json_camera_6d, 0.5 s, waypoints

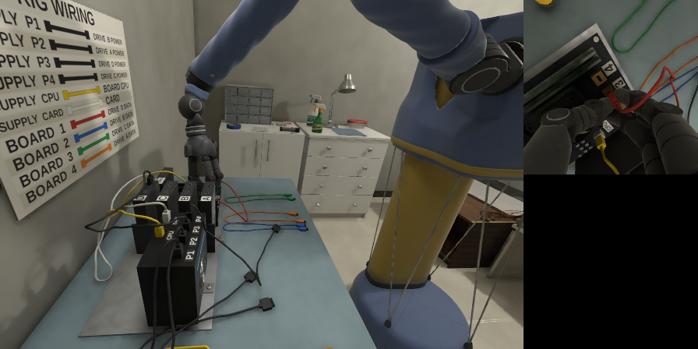R -178 54 750, 13 98 17, 85 -2 -53, 0, tips 0 -7 176, 15 13 180, -15 3 177. Base. Camera 1231, 7 -91 -41
{"arm": {"position": [-0.178, 0.054, 0.750], "rotation": [0.511, -0.214, 0.832, 0.850, -0.016, -0.527], "gripper": 0.000, "thumb": [0.000, -0.007, 0.176], "index": [0.015, 0.013, 0.180], "middle": [-0.015, 0.003, 0.177]}, "base": [0.000, 0.000, 0.000]}

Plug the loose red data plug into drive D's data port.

{"arm": {"position": [-0.178, 0.057, 0.749], "rotation": [0.509, -0.213, 0.834, 0.854, 0.001, -0.521], "gripper": 0.000, "thumb": [0.000, 0.004, 0.171], "index": [0.015, -0.002, 0.174], "middle": [-0.015, -0.004, 0.174]}, "base": [0.000, 0.000, -0.001]}
